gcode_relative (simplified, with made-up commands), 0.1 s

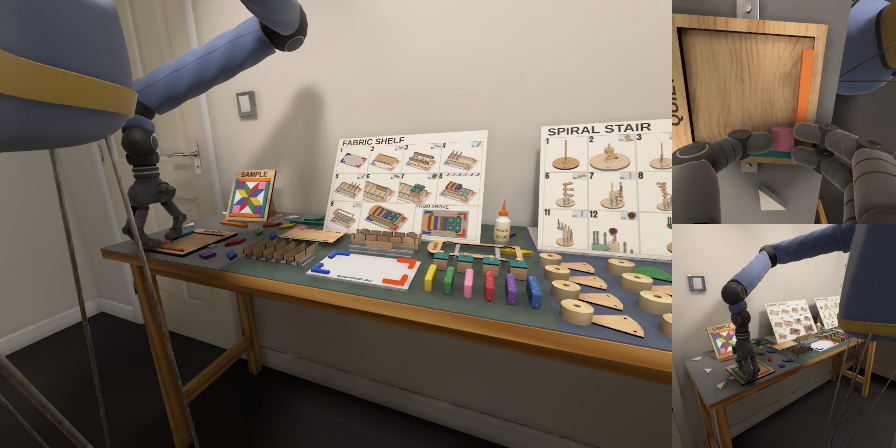R 547 87 16, 0 0 -100, -91 41 0, 22, tips 0 -24 159, 15 20 160, -15 20 160. Camera -227 -426 254, 96 4 -26, 2 -100 -5

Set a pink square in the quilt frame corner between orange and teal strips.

G91 G1 X0.0 Y0.1 Z0.0 A0.0 B0.0 C0.0 S6.9
M100 (index) 0.0 1.4 0.5
